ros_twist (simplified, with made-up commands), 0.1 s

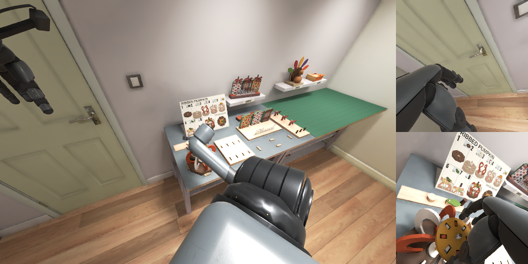R 392 -513 161, 0 -1 -100, 49 -87 1, 56, tips 16 -4 123, 28 91 125, 6 45 63, -14 42 57. L 588 -79 572, 0 0 -100, -100 0 0, 96, tips 17 13 122, 29 -106 123, 6 -107 125, -18 -107 121. Camera 100 -69 725, 44 -62 -65, -81 -59 0

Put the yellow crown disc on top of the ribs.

right_twist: {linear: {x: 0.041, y: -0.055, z: 0.098}, angular: {x: 0.00, y: 0.00, z: 0.09}}
right_gripper: {position: 0.030}
right_thumb: {thumb_x: 0.001, thumb_y: 0.106, thumb_z: 0.001}
right_index: {index_x: -0.010, index_y: -0.100, index_z: -0.005}
right_middle: {middle_x: 0.000, middle_y: 0.001, middle_z: -0.027}
right_ring: {ring_x: 0.001, ring_y: 0.000, ring_z: -0.024}
left_twist: {linear: {x: 0.000, y: 0.000, z: 0.000}, angular: {x: 0.00, y: 0.00, z: 0.00}}
left_gripper: {position: 0.096}
left_thumb: {thumb_x: 0.000, thumb_y: 0.000, thumb_z: 0.000}
left_index: {index_x: 0.000, index_y: 0.000, index_z: 0.000}
left_middle: {middle_x: 0.000, middle_y: 0.000, middle_z: 0.000}
left_ring: {ring_x: 0.000, ring_y: 0.000, ring_z: 0.000}
